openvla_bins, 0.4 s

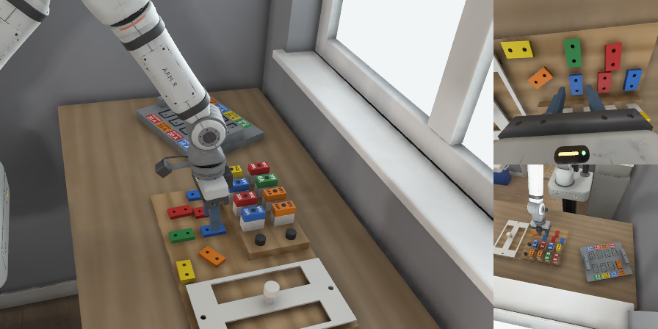R -73 110 1104, 1 80 60, -33 -56 76, 40. Camera 776, 7 -82 -57

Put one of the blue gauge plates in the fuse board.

128 129 130 128 128 128 93
